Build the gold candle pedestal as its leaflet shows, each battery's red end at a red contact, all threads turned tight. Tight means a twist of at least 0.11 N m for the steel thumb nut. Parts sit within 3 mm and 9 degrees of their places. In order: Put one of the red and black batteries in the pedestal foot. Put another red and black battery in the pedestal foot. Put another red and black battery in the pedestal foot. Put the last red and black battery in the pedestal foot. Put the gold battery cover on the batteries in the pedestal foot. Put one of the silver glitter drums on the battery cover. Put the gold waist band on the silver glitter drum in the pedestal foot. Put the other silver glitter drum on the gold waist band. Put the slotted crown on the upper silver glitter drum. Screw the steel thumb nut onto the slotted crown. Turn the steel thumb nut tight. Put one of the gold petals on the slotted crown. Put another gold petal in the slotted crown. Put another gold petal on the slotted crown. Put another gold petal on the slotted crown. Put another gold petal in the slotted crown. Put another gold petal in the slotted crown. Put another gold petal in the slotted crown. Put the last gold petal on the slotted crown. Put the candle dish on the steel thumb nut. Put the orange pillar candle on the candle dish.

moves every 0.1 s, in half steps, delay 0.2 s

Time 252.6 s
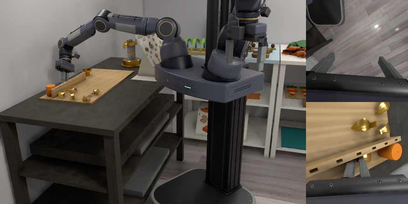C521 R375638686499586450459453421006e437552682 L567567496500600500554500416110e600482562

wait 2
R502490501
R502478501
R502456499500496500500
R504438501502492499500e503468489
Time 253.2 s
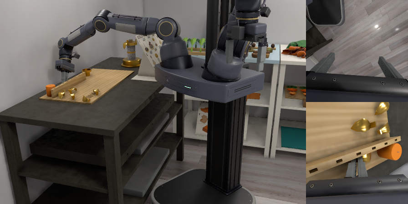C521 R375638687499586449459453421004e437552682 L567567496500600500554500416110e600482562

R511420509504486499500e505460488
R521414521506480498500
R538420543507474496500
R552436562509472495500
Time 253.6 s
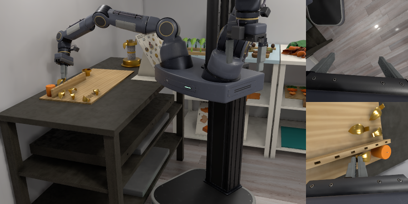C521 R375627687502587451463455419004e437545681 L567567496500600500554500416110e600482562

R564454581510470497500
R574464595510470497500
R581472603510470497500
R578472602510470499500
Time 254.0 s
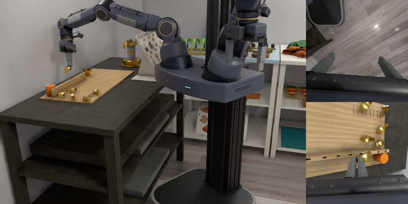C521 R385613699512590458479461410004e440537683 L567567496500600500554500416110e600482562

R581472603510470499500e517478522
R578472602513470500500
R578474602513470500500
R576472603511470501500
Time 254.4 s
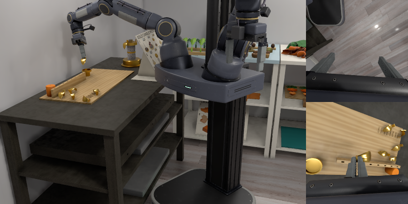C521 R401607721521592468499467406004e444531689 L567567496500600500554500416110e600482562

R576472603509470502500
R579472604511470501500
R576474603511470503500
R576472603511470503500e523488529
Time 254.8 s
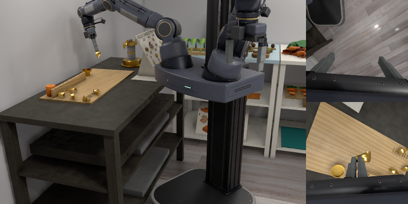C521 R417602743526594480520474405004e449527695 L567567496500600500554500416110e600482562

R576472603509470503500e524492532
R577470605510468505500e529490535
R574472603510470505500e532492537
R574472603510470505500
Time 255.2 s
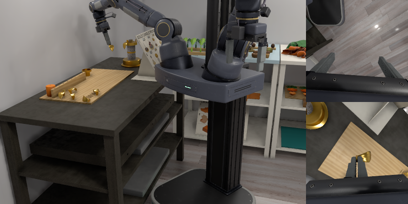C521 R432596764527596493541482411004e454524702 L567567496500600500554500416110e600482562

R574474603510470505500
R574478603511470507500
R569492599509470508500
R565508593509470508500
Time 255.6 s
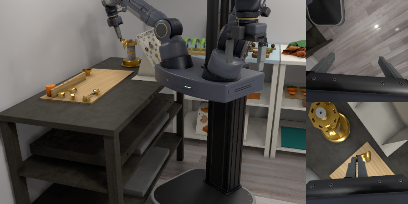C521 R449590788523597506562490422004e464524713 L567567496500600500554500416110e600482562

R560524582508474506500
R550532569508478506500
R533530547506484505500
R521520529503488503500
